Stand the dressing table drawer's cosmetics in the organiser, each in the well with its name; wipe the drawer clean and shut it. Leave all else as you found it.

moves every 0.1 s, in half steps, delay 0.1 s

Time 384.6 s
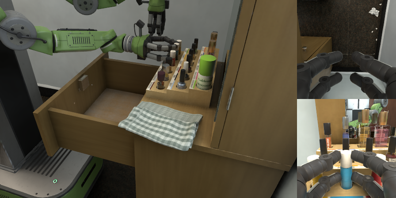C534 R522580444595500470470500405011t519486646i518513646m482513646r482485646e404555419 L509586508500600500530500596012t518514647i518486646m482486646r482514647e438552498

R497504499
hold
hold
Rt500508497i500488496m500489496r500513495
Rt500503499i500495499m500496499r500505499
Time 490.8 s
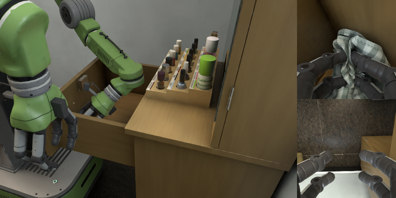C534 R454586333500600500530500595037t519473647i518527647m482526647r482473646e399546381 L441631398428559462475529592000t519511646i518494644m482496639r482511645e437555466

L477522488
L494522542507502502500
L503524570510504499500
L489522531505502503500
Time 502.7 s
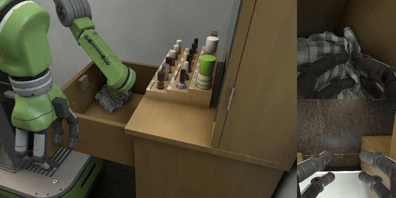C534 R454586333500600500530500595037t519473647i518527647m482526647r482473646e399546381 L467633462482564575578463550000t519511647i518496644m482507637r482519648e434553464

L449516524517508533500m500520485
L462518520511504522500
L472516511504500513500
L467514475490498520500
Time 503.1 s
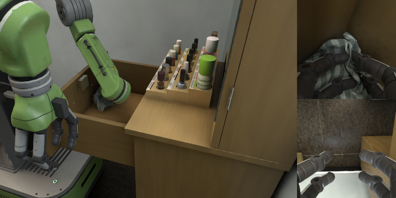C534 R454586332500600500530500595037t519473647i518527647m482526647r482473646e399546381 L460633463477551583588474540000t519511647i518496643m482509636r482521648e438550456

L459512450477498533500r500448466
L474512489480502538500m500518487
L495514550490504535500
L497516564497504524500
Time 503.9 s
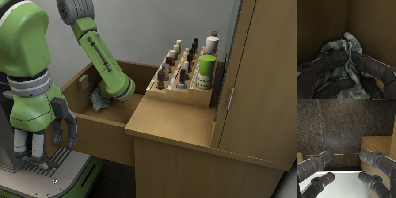C534 R454586333500600500530500595037t519473647i518527647m482526647r482473646e399546381 L458632461468554578592499538000t519511647i518496644m482506636r482518647e439549457

L497520549504500505500
L501520563506502506500
L491518537500500508500r500453468
L476516484485500517500e494510502
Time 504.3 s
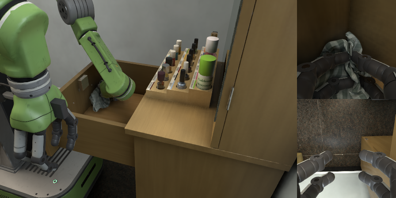C534 R454587332500600500530500595037t519473647i518527647m482526647r482473646e399546381 L458632462468554578592499538000t519511647i518496643m482504636r482516647e439549458

L467516454470504526500
L477516488472508530500r500452467
L492518549484512528500e488516542
Re500498500 L496520562494510521500e491514538
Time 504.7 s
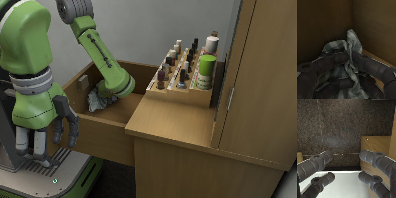C534 R454586333500600500530500595037t519473647i518527647m482526647r482473646e399546381 L457631457465560572593514534000t519511647i518496644m482504636r482517647e438550459

L489520537497502511500
L481518493496490499500r500455468
L472514458493480492500
L472500423484470482500m500525486
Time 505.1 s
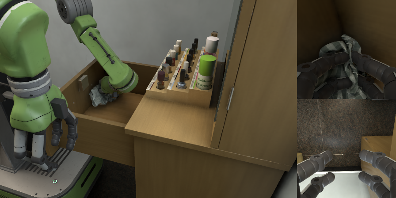C534 R454586332500600500530500595037t519473647i518527647m482526647r482473646e399546381 L458631461464561570593520530000t519511647i518496643m482502636r482515647e437550463

L477482407480462475500m500525485
L488458407476456470500
L498436413473454469500m500525484
L504428419473452469500
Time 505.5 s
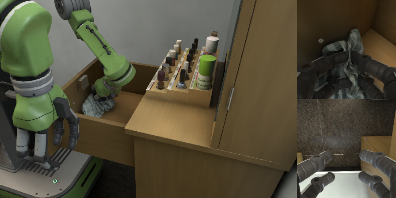C534 R455586332500600500530500595037t519473647i518527647m482526647r482473646e399546381 L454628443461576552586509551000t519511647i518496644m482503637r482516648e434546463

L511432421475450468500
L519438421475446468500
L525444419476446470500
L527448420475448472500
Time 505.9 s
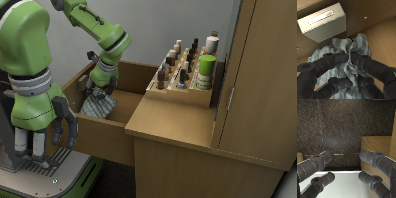C534 R454586333500600500530500595037t519473647i518527647m482526647r482473646e399546381 L456615426468592524564502576000t519511647i518496644m482503637r482516648e429540468

L525450425475450474500t500469481i500535475m500522487r500456470
L519460441478458482500t500473485i500529482m500517492r500462477
L515472460484470488500t500470482i500533477m500520488r500458472
L509486481490484495500t500468479i500536473m500524484r500455468
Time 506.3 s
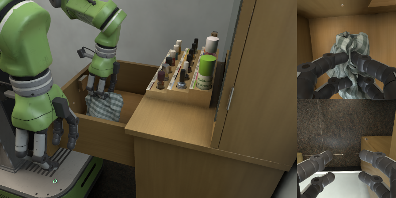C534 R454586333500600500530500595037t519473647i518527647m482526647r482473646e399546381 L462604408482598498533508594000t519511647i518496644m482503638r482516648e426539470

L502494493t500473484i500530480m500518490r500461475
Lt500479489i500523487m500510496r500469483
Lt500481491i500520490m500507499r500472486
Lt500482491i500518491m500505499r500474487
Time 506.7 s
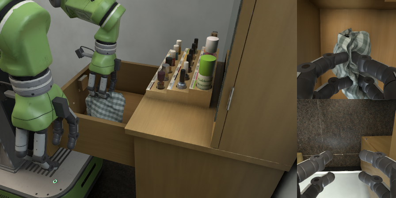C534 R454586333500600500530500595037t519473647i518527647m482526647r482473646e399546381 L463603406483598494529511595000t519511647i518495644m482503638r482516648e426539471

Lt500482492m500506499
hold
hold
hold
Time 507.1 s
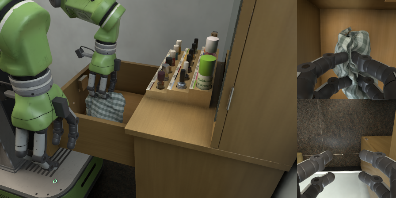C534 R454586333500600500530500595037t519473647i518527647m482526647r482473646e399546381 L463603406483598494529511595000t519511647i518495645m482502639r482516648e426539471

Lt500482491
hold
hold
hold
Lm500507498
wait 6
L498496501
L500476492501500497500
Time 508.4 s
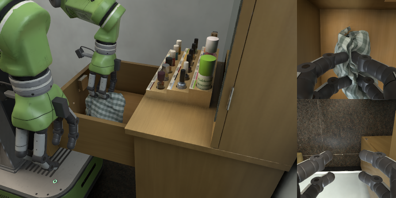C534 R454586333500600500530500595037t519473647i518527647m482526647r482473646e399546381 L463603406483598494529511595000t519511647i518495645m482502639r482516648e426539471

L500452481503500495500
L502424468503500491500
L504404459503500491500
L504394453503500491500t500480490i500521489m500509497r500472485
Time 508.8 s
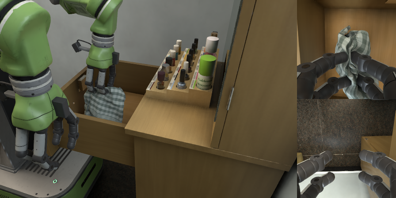C534 R454586333500600500530500595037t519473647i518527647m482526647r482473646e399546381 L464594402487599496529508595000t519511647i518495645m482502639r482516648e426535468

L502394453503500491500t500482491i500518490m500507498r500474487
L506394454505500488500
L510396453503500491500
L522400449504500492500
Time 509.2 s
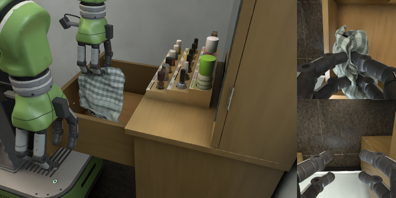C534 R454586333500600500530500595037t519473647i518527647m482526647r482473646e399546381 L465573392495600498530504595000t519511647i518495644m482502639r482516648e429523459

L536406449502500493500
L551416448e541440437
L565426448499500496500t500480490i500521489m500509496r500472485e551450436
L581438449496500495500t500477488i500525486m500513494r500467482e558458438
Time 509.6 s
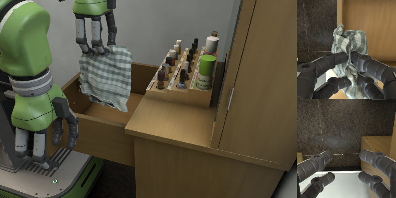C534 R454586333500600500530500595037t519473647i518527647m482526647r482473646e399546381 L472554381499600500530500596000t519511647i518495644m482502639r482516648e435508446

L591452455492500494500t500474486i500529482m500517491r500463478e559464448
Re500492500 L598470459489500493500t500471483i500532478m500520488r500460474e561472460
L604482463484500490500t500469480i500536474m500524484r500456470e560482471
L607492466481500487500t500466478i500539470m500527481r500453466
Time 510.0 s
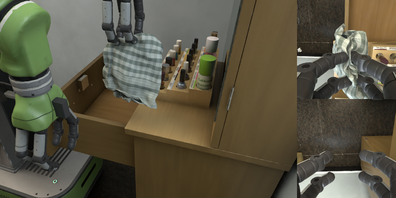C534 R454586332500600500530500595037t519473647i518527647m482526647r482473646e399546381 L491544371501600497530502596000t519511647i518495644m482502639r482516648e448499435

L606504471481500487500
L602516472481500487500
L589536476481500487500
L562560483484500490500
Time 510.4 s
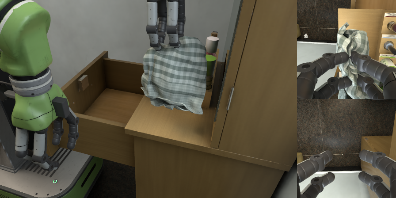C534 R454586333500600500530500595037t519473647i518527647m482526647r482473646e399546381 L512544364507599487530510595000t519511647i518495644m482502639r482515648e459494431

L533576492489500491500
L510586499
L497588505
L489580506
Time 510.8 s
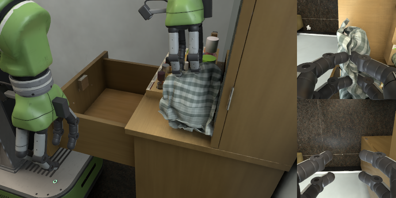C534 R454586333500600500530500595037t519473647i518527647m482526647r482473646e399546381 L521558361512597481531515594000t519511647i518495644m482502639r482515648e462498432

L484572509500500500500t500469480i500536474m500524484r500456469
L480560509t500474485i500529482m500517491r500463478
L476552512503500501500t500480490i500521489m500510497r500471485
L474546512505500503500t500482491i500518491m500507498r500475487
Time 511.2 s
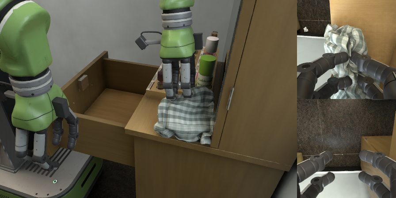C534 R454586333500600500530500595037t519473647i518527647m482526647r482473646e399546381 L518573362512597481531515594000t519511647i518495644m482502639r482515648e460508433

L474544512505500503500
L478538509505500503500r500474487
L482532510
L488516508503500501500
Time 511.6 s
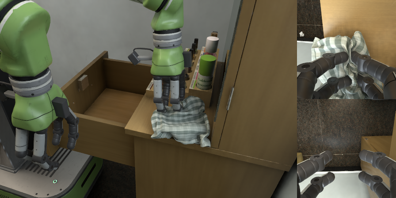C534 R454586333500600500530500595037t519473647i518527647m482526647r482473646e399546381 L514583364510598484530512595000t519511647i518495645m482501639r482516648e458512433

hold
hold
hold
hold
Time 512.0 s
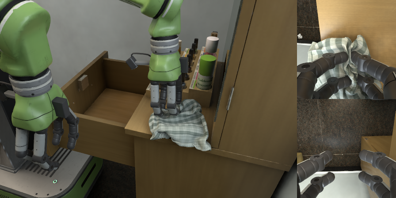C534 R454586333500600500530500595037t519473647i518527647m482526647r482473646e399546381 L512586364509599485530511595000t519511647i518495645m482501639r482516648e458513433

hold
hold
L495496506
hold
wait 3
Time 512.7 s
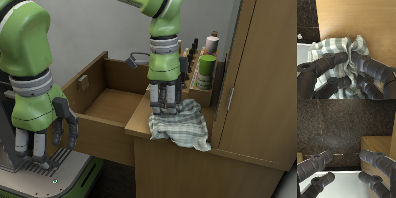C534 R454586333500600500530500595037t519473647i518527647m482526647r482473646e399546381 L512585364509599485530511595000t519511647i518495645m482501639r482516648e458514433

Lt500489494i500511494m500500501r500482490
Lt500506499i500491501m500482506r500500497
Lt500521499i500474502m500467507r500516498
Lt500524500i500470502m500467505r500522500
Li500476501r500520501
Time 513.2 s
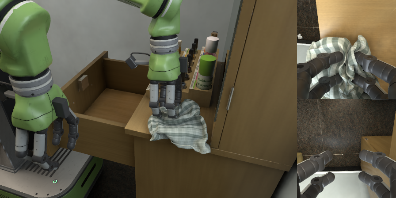C534 R454586333500600500530500595037t519473647i518527647m482526647r482473646e399546381 L512585364509599485530511595026t519523647i518481646m482481646r482521646e458514433

Lt500507500i500489500m500489500r500510500
Lm500497500r500503500
hold
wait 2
L495510506
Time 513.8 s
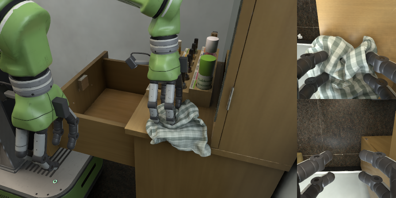C534 R454586333500600500530500595037t519473647i518527647m482526647r482473646e399546381 L512585364509599485530511595054t519535647i518465646m482465646r482535646e458514433

L490522507
L478520511
L469508516
L466502517
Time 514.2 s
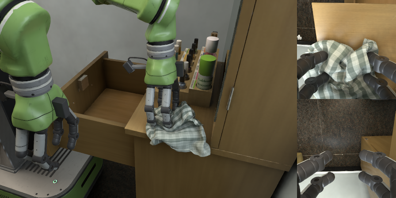C534 R454586333500600500530500595037t519473647i518527647m482526647r482473646e399546381 L510589365509599485530511595054t519535647i518465646m482465646r482535646e456517434

L467500517
L480500510
L491500505
hold
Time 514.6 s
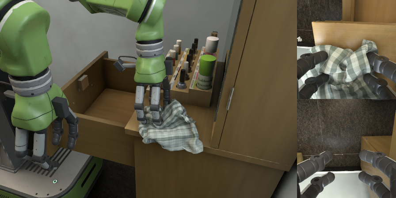C534 R454586333500600500530500595037t519473647i518527647m482526647r482473646e399546381 L505589368509598485530511595054t519535647i518465646m482465646r482535646e451526438

hold
hold
hold
L496478508
L493454511r500501500
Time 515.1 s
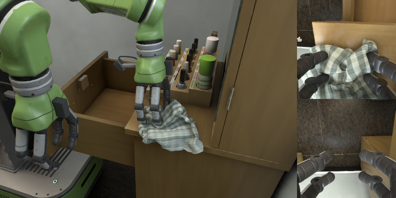C534 R454586333500600500530500595037t519473647i518527647m482526647r482473646e399546381 L505589367509599485530511595054t519535647i518465646m482465646r482535646e451526438

L485432519
L473426527
L447444546498500494500r500500501
L425470561496500489500r500499500
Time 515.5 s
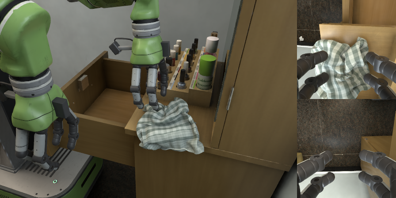C534 R454586333500600500530500595037t519473647i518527647m482526647r482473646e399546381 L502577371510598485530511595054t519535647i518465646m482465646r482535646e449527441

L412494572495498483500r500499500
L412500572493498479500
L412508572492498475500
L411512570492498475500
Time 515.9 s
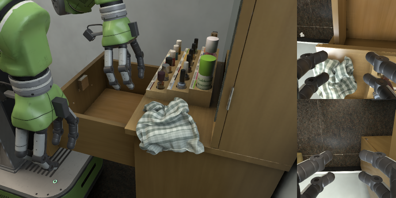C534 R454586333500600500530500595037t519473647i518527647m482526647r482473646e399546381 L486574384522596480531512594054t519535647i518465646m482465646r482535647e433542456

L411516570493496477500
L413520569495496478500
L415524569497498482500
L415526569498498486500
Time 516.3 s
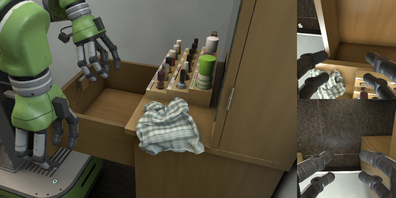C534 R454586333500600500530500595037t519473647i518527647m482526647r482473646e399546381 L469576398538589476531513594054t519535647i518465646m482465646r482535647e416554476

L415528569501498489500
L417532568503498491500
L418534566503498491500
L418536566504498492500
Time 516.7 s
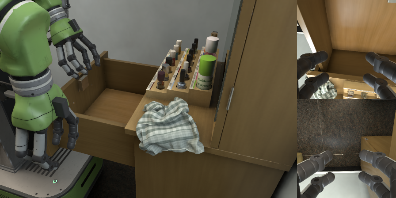C534 R454586333500600500530500595037t519473647i518527647m482526647r482473646e399546381 L452582412547585476531510595054t519535647i518465646m482465646r482535647e407557497

L418538566506498494500
L422544566506500494500
L428552565506500494500
L438562562507498496500
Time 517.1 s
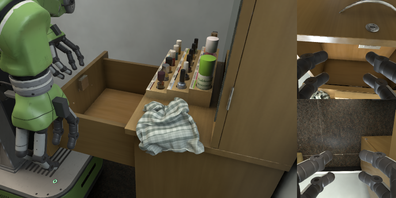C534 R454586333500600500530500595037t519473647i518527647m482526647r482473646e399546381 L435589425552583479530505595054t519535647i518465646m482465646r482535647e409555513

L454572554507498496500
L472574544
L488560529
L498542515503500501500
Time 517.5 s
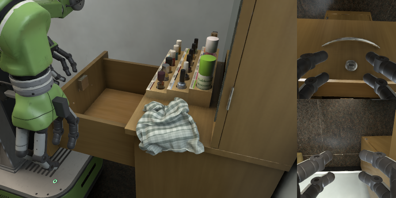C534 R454586333500600500530500595037t519473647i518527647m482526647r482473646e399546381 L426603436555582482530501596054t519535647i518465646m482465646r482535647e416554519

L500520506
L499508504
hold
hold
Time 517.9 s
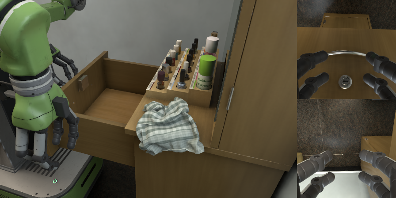C534 R454586333500600500530500595037t519473647i518527647m482526647r482473646e399546381 L426609438555582483529500596054t519535647i518465646m482465646r482535647e417554521

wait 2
L499500498
hold
L499500498
hold
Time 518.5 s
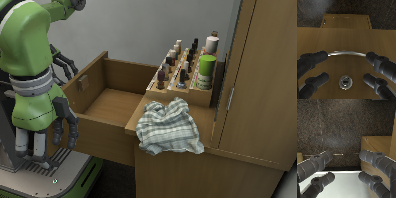C534 R454586333500600500530500595037t519473647i518527647m482526647r482473646e399546381 L426609437555582483529500596054t519535647i518465646m482465646r482535647e417555521

hold
hold
L515498495
L534498489
L556500484
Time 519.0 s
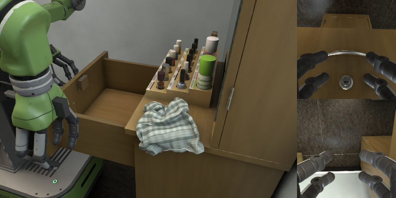C534 R454586333500600500530500595037t519473647i518527647m482526647r482473646e399546381 L427609437555582483530500596054t519535647i518465646m482465646r482535647e416555521

L569500480
L588498474
L598498471
L604498469
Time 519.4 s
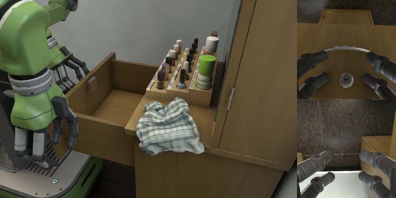C534 R454586333500600500530500595037t519473647i518527647m482526647r482473646e399546381 L441609433554582483530500596054t519535647i518465646m482465646r482535646e408556520

L601498468m500500501r500501500
L599498469
L600498471
L600500471
